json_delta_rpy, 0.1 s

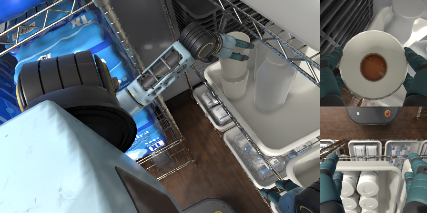R 285 7 257, 0 0 -100, 0 100 0, 112, tips 19 -66 131, 19 66 131, -19 66 131, -19 -66 131. L 451 469 265, 63 30 -72, 42 -91 0, 91, tips 19 53 131, 19 -54 132, -19 -51 133, -19 51 132. Camera 170 30 773, -2 59 -81, 88 -38 -30

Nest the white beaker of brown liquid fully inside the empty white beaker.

{"left": {"position": {"x": -0.1, "y": -0.6, "z": -4.2}, "grip": 0.69}}
